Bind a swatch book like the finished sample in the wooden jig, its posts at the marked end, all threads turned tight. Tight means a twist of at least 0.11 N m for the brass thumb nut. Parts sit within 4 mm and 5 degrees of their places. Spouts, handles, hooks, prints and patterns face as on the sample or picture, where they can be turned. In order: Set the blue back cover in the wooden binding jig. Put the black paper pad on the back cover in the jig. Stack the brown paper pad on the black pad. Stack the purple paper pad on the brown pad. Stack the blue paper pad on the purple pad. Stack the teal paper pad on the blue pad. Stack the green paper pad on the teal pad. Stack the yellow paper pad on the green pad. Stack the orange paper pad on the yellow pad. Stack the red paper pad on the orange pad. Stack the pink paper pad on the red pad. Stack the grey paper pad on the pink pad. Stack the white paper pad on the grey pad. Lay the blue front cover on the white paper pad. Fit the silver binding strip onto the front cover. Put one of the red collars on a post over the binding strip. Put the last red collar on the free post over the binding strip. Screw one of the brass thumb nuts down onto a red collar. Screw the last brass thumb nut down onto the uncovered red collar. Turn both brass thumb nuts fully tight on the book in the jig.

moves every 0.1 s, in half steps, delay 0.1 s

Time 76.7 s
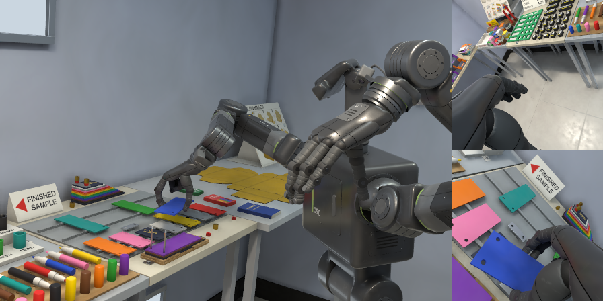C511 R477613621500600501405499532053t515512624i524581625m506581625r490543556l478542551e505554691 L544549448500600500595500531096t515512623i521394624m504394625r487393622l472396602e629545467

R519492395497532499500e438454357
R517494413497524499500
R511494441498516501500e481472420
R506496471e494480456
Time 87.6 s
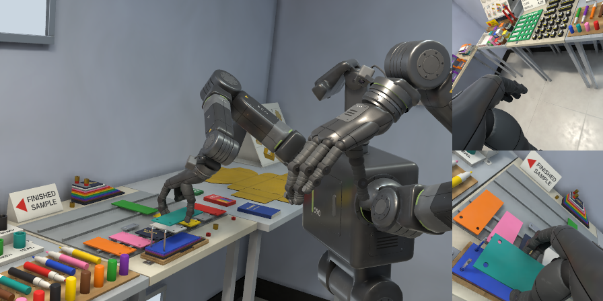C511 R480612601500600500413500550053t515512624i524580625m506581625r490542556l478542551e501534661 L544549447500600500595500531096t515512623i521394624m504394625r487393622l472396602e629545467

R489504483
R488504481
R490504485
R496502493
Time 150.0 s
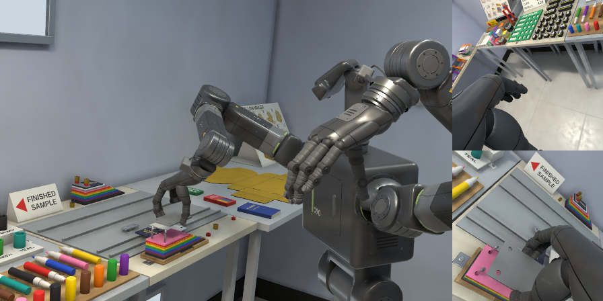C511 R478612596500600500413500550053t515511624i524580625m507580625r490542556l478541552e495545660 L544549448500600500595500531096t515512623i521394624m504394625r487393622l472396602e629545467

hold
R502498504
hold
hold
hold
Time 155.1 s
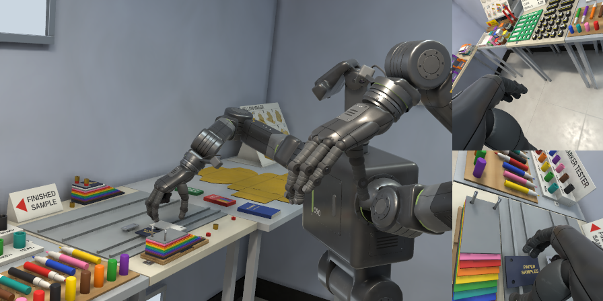C511 R474620620500600500416500446062t515508624i524585625m506585626r490540566l479539559e520567710 L544549448500600500595500531096t515512623i521394624m504394625r487393622l472396602e629546467

R496514546500458500500
R495516549500458500500
R495518554500458500500
R495518554500462500500
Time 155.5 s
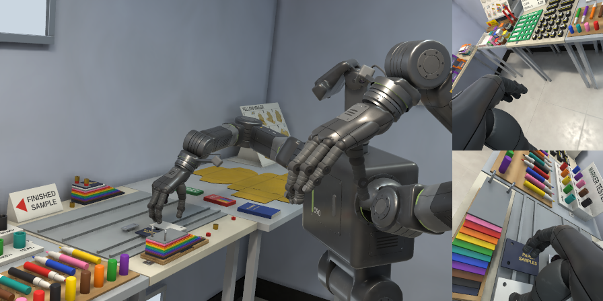C511 R473623629500600500435500424062t515508624i524585625m506585626r490540566l479539559e529573716 L544549448500600500595500531096t515512623i521394624m504394625r487393622l472396602e629546467

R495516549500470500500
R495510536500480500500
R498506519500490500500
hold
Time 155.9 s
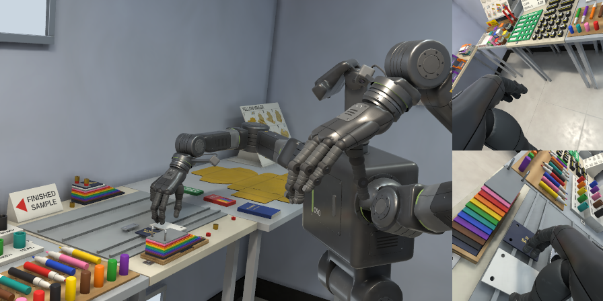C511 R472626638500600499450499414062t515508624i524585625m506585626r490540566l479539559e534576718 L544549448500600500595500531096t515512623i521394624m504394625r487393622l472396602e629546467

hold
hold
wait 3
R499500498
hold
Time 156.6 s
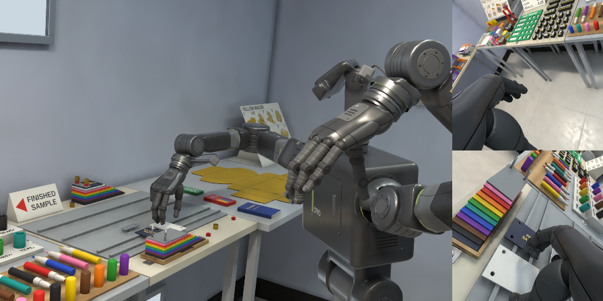C511 R472626638500600499450500413062t515508624i524585625m506585626r490540566l479539559e534576718 L544549448500600500595500531096t515512623i521394624m504394625r487393622l472396602e629546467

hold
hold
R500510500500498500500
R500522500
R500530500
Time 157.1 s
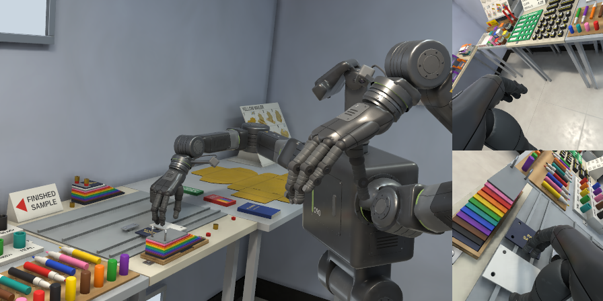C511 R472628638500600499451500413062t515508624i524585625m506585626r490540566l479539559e533576718 L544549448500600500595500531096t515512623i521394624m504394625r487393622l472396602e629546467

R499528498t500503500i500497500m500497500
R499518498t500505500i500495500m500495500
R498506501t500505500m500495500
Rt500505500i500495500m500495500
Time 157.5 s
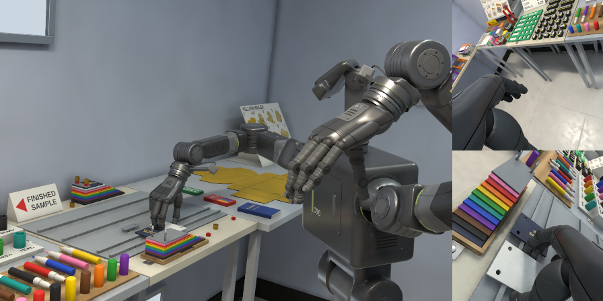C511 R472632637500600499451499413056t515511624i524582625m506581626r490540566l479539559e533576718 L544549448500600500595500531096t515512623i521394624m504394625r487393622l472396602e629546467

Rt500503500i500499500m500499500
Rt500508500i500497500m500497499r500500498l500500499
R500496500t501513499i499495500m500495499r500500497l501500497
R500478500500504500500t501514499m500494499
R499456498500508500500t501514498i499493499m500493498r500500497
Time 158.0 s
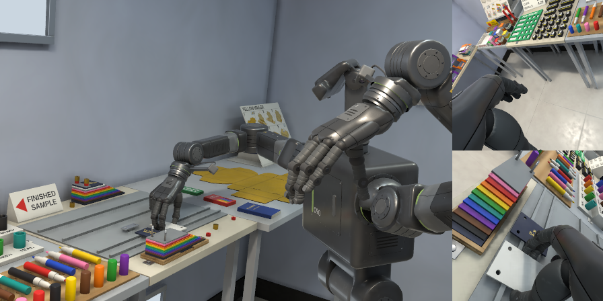C511 R472631638500600500450500413054t515512624i524581626m507581626r490540563l479539557e533576718 L544549448500600500595500531096t515512623i521394624m504394625r487393622l472396602e629546467

R498444496501522502500m500492498r500500497l501500498
R500444491500534500500i500492499l500500498
R502452486500540500500r500500497l500500498
R502460481500542500500i500493500l500500498
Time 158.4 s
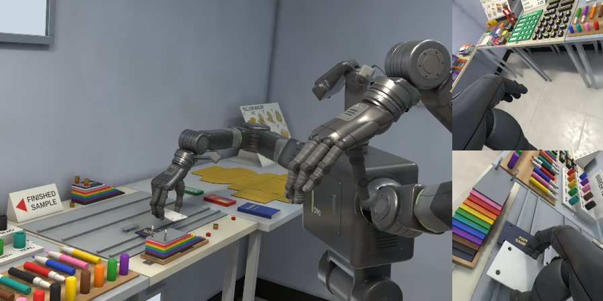C511 R472620636500600499434499425053t515512624i524580625m507580625r490540560l479539555e533575718 L544549448500600500595500531096t515512623i521394624m504394625r487393622l472396602e629546467

R503472479500542500500m499493499r500501497l500501498e481480489
R503476474500542500500e475472486 Le500498500
R504482471500542500500e467468478
R505488469500542500500r499501498l500501498e460470473
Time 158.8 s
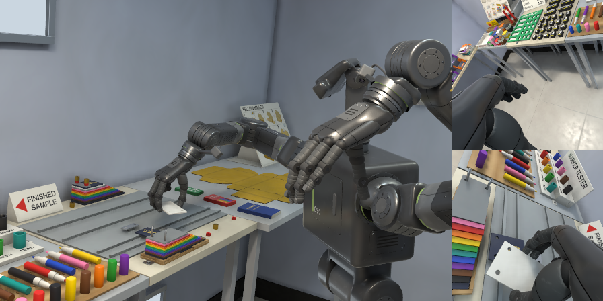C511 R473615631499600500415499448053t515512624i524580626m506580625r490541558l479540553e528570715 L544549448500600500595500531096t515512623i521394624m504394625r487393622l472396602e629545467

R504490467500542500500e455466467
R505492464500542500500e449460460
R506494462500542500500i499493499r500502499l500501499e445456451
R506496459500542500500e442454442
